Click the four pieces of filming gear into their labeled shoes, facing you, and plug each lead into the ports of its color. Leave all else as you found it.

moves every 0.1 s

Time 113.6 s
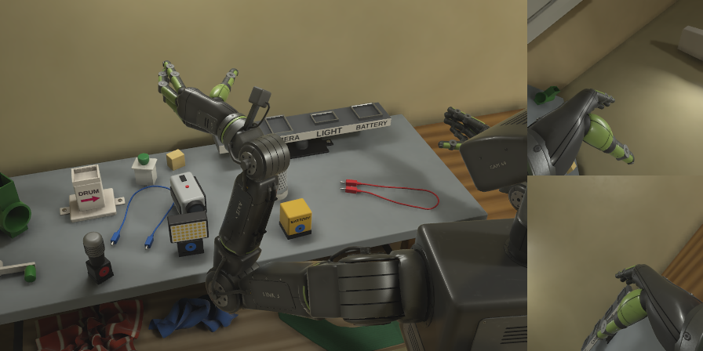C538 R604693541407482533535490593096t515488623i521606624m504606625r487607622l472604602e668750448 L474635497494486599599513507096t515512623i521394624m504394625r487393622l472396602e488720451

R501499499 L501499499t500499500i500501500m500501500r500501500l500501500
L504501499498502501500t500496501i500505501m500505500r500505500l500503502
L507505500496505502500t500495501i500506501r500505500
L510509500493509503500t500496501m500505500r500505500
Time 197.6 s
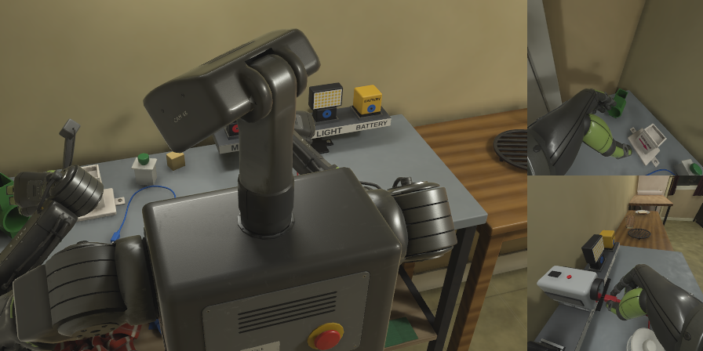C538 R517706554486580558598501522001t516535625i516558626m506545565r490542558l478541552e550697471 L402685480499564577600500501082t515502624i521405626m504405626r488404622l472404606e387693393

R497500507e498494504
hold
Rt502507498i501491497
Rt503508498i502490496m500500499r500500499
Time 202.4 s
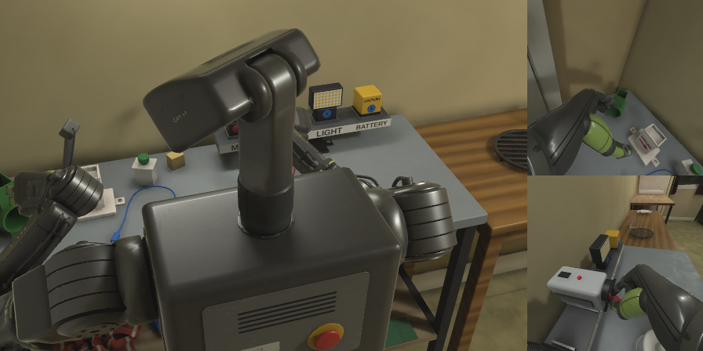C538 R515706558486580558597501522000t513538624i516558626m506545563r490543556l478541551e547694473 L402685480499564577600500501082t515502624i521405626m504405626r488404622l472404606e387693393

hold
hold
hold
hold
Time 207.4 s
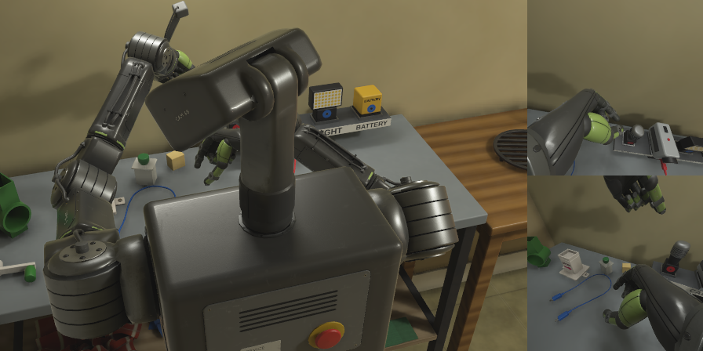C538 R469703514445581477457496590027t515517624i515576625m506543574r490540566l479539559e568696470 L466668555563569536560488421000t515464624i516442625m506456574r490460566l478461560e426667452

R481512486500480500500
R481512486501480499500
R480511486501481499500
R480512486501481499500
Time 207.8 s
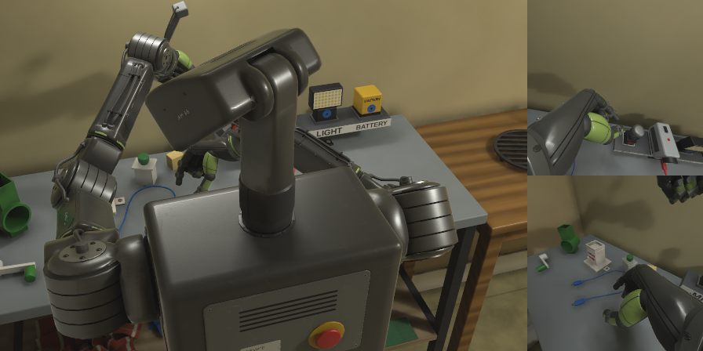C538 R461708508455581463432496574027t515517624i515576625m506543574r490540566l479539559e562695472 L466668555563569536560488421000t515464624i516442625m506456574r490460566l478461560e426667452

R481512486501481500500
R481512485500481500500
R481511486500481500500
R480511486501481499500 L500499499
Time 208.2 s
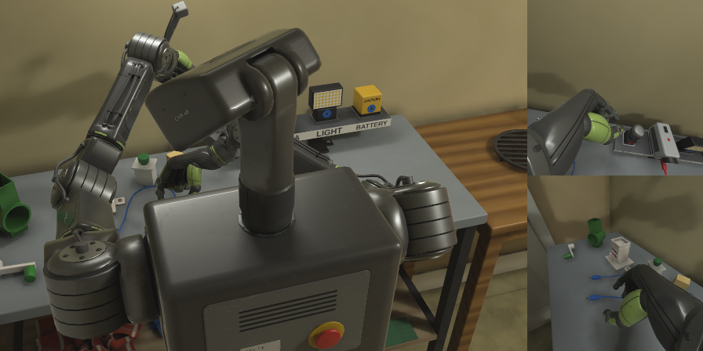C538 R452714501467581452414496551027t515517624i515576625m506543574r490540566l479539559e552694474 L466668555563569536560488421000t515464624i516442625m506456574r490460566l478461560e426667452

R480512486501481499500
R481512486501481500500
R483511487501482500500
R486508489501485500500
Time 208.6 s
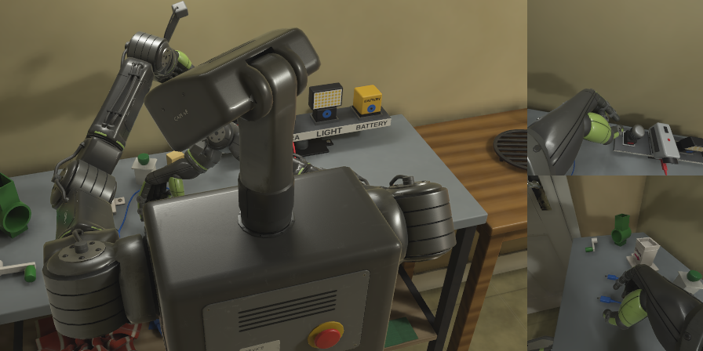C538 R445720495482582446403496525027t515517624i515576625m506543574r490540566l479539559e538690474 L466668555563569536560488421000t515464624i516442625m506456574r490460566l478461560e426667452

R490504492501490500500
R496502495
hold
hold
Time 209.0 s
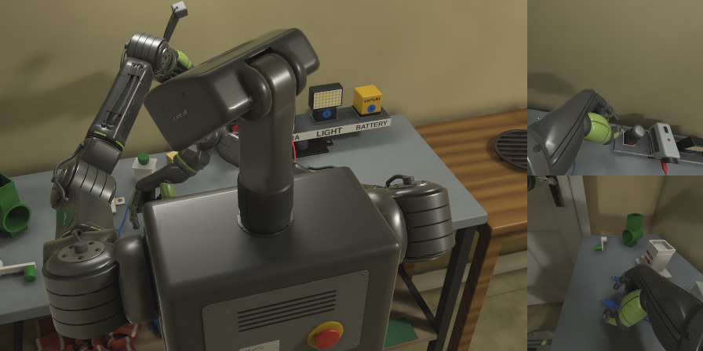C538 R442721493487583445401496516027t515517624i515576625m506543574r490540566l479539559e533688474 L466668555563569536560488421000t515464624i516442625m506456574r490460566l478461560e426667452

hold
R499508499t500505500i499495500
R497517498500501500500
R498519497i500495500
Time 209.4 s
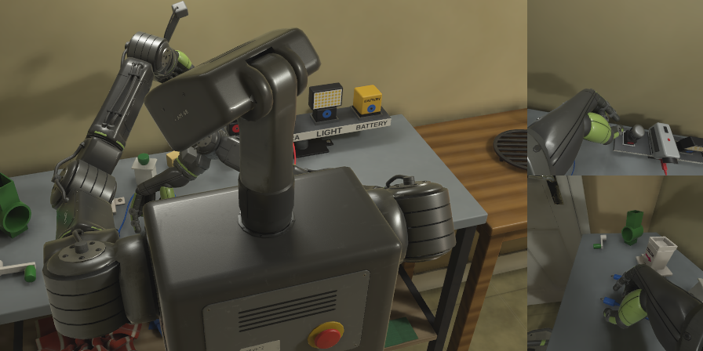C538 R442724493487583445402496517023t515520624i515574625m506543574r490540566l479539559e532689473 L466668555563569536560488421000t515464624i516442625m506456574r490460566l478461560e426667452

R500515498t500503500i500495500
R500508499t500503500i500495500
Rt500503500i500495500
Rt499504500i500494500
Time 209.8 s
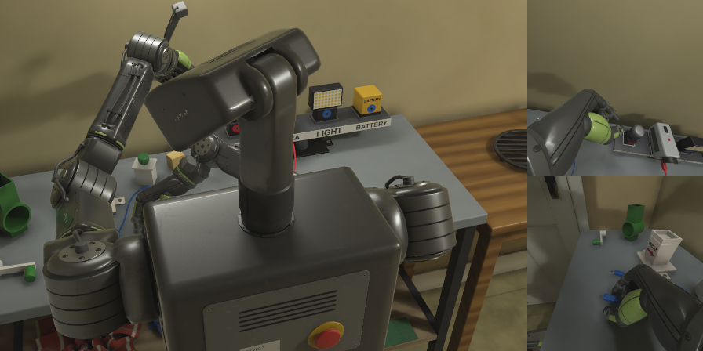C538 R441729493487582445402496517017t516523624i515567626m507543574r490540566l479539559e531690472 L466668555563569536560488421000t515464624i516442625m506456574r490460566l478461560e426667452

Rt499504500i500494500
Rt499504500i501494500
Rt499505500i501494500
Rt499505500i501494500
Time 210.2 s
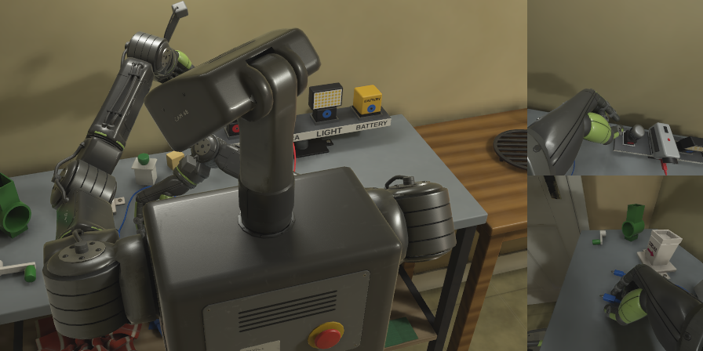C538 R441729493487582445402496517010t516527625i516560626m507543574r490540566l479539559e531690472 L466668555563569536560488421000t515464624i516442625m506456574r490460566l478461560e426667452

Rt498505500i500494500
Rt498505500i500494500
Rt498506500i500494500
Rt498502499i500497499
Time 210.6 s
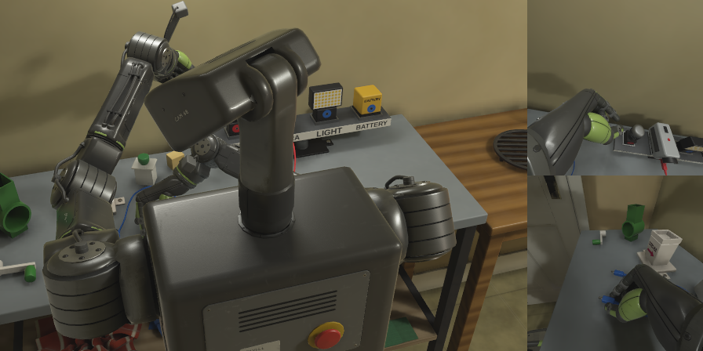C538 R441729493487582445402496517004t517530625i516554626m506543574r490540566l479539559e531690472 L466668555563569536560488421000t515464624i516442625m506456574r490460566l478461560e426667452

Rt499508497i501493497
Rt499513496i502488496m500500497r500500497l500500498
R501500499t500517495i503485494l501500497
R501497499m500500497r500500497
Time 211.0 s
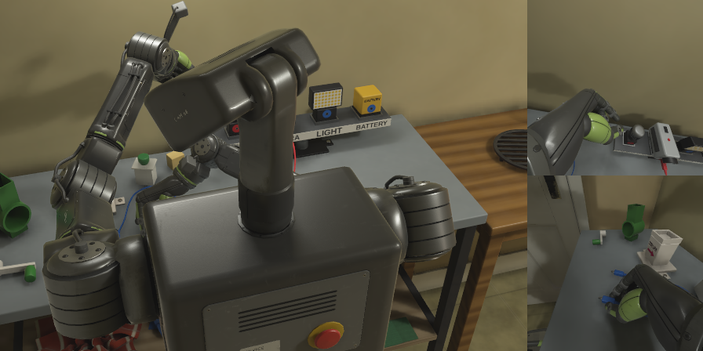C538 R441729493487582445402496517002t517531624i517553626m507543571r490540563l479539558e531691472 L466668555563569536560488421000t515464624i516442625m506456574r490460566l478461560e426667452

R502486499500502500500i502485494m500500497r500500497l501501497
R503472499500504500500t501513496i501487495m500500497r500500497
R505462498500510500500t501509498i501491497m500500497r500500497l500500498
R508459497500516500500t501507498i501493497m500500497r500500497l500500498
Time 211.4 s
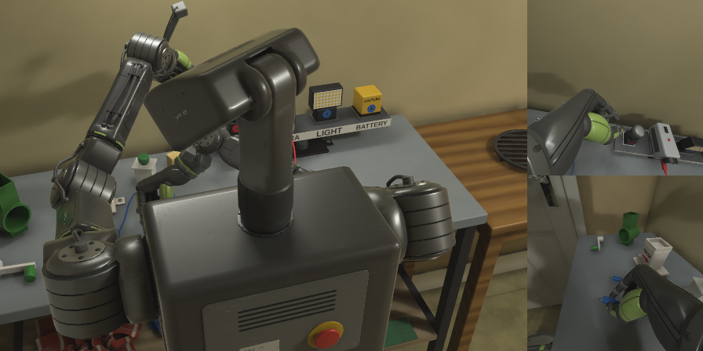C538 R442719493483583446403496525002t515531624i516554626m507543568r490540560l479540555e536691473 L466668555563569536560488421000t515464624i516442625m506456574r490460566l478461560e426667452

R509462496500519500500t501508498i501491497m500500497r500501498l500501498e530501505
R509467496500519501500t502510498i502490497e526499505
R509471497500519500500t502512497i502489496m500501498r499501499l500501499
R509474497499519500500t502513496i502487495m500501498r499501498l500501499
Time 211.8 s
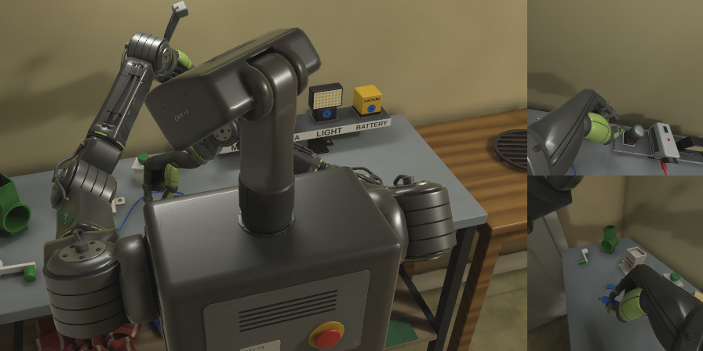C538 R445705492469583454414496551002t516531625i517554626m507544565r490541558l479541553e548691475 L466668555563569536560488421000t515464624i516442625m506456574r490460566l478461560e426667452

R508475497499519500500t502514496i502486495
R508477496499519500500t502516495i503485494m500501499r500501499l500501499
R508479496500519500500i503484494r500501499
R508481497500519500500t502515495
